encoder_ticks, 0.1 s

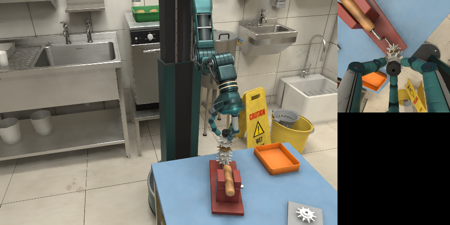R joints 18 29 86 8 -75 169, 595 -147 1030, 1 0 -100, -99 11 -1, 36, tips 0 -26 152, 23 13 152, -23 13 153. Torso joints 830. Base. Camera 1274 -640 1591, -80 33 -50, 39 92 -2
2252,2383,3028,2137,1193,3971,36,0,-26,152,23,13,152,-23,13,153,830,0,0,2048

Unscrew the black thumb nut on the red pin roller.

2253,2387,3022,2142,1187,3965,27,0,-22,152,19,11,152,-19,10,153,830,0,0,2048
